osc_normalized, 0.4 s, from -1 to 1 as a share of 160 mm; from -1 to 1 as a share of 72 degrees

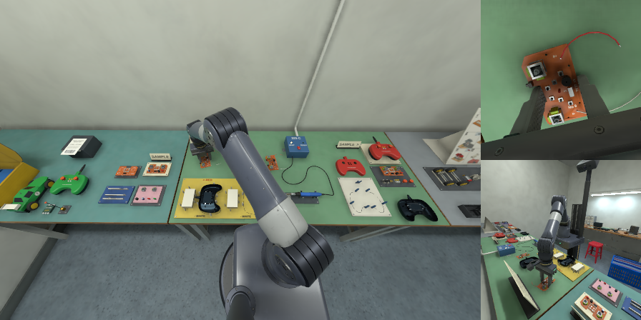R 541 351 12, -1 -1 -100, 26 -97 1, 43. Base. Head 0 54. Camera 14 155 740, 58 0 -81, 0 -100 0

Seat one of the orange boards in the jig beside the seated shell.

[-0.004, 0.002, 0.025, 0.000, 0.000, 0.000, 0.28, 0.000, 0.000, 0.000, 0.000, 0.000]
